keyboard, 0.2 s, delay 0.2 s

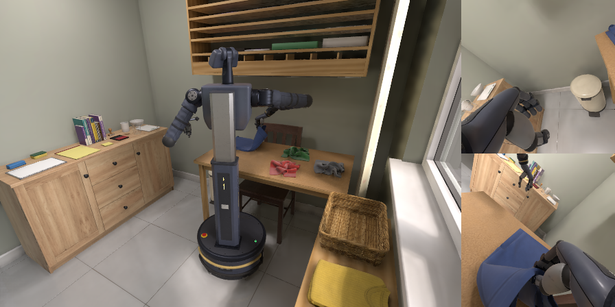R 217 563 1886, -10 99 5, -89 -11 44, 0, tips 17 38 124, 21 53 126, 3 49 125, -12 47 122, -28 49 109. L -368 605 1886, 0 100 8, 6 8 -99, 36, tips 15 -21 124, 21 -72 125, 4 -73 125, -12 -73 121, -28 -75 109. Base. Camera 788, -1 39 92, 100 3 0

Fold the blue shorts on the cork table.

R> a30 r5 w15 k1 l2 L> x1
